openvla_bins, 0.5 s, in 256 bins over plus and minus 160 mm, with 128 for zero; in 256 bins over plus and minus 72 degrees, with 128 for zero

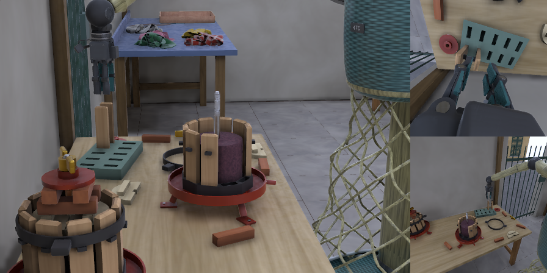R -318 -156 1915, 1 96 29, -17 29 -94, 34. Base. Camera 1363, 0 -96 -29

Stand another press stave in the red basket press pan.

120 141 136 128 125 127 80 128 128 128
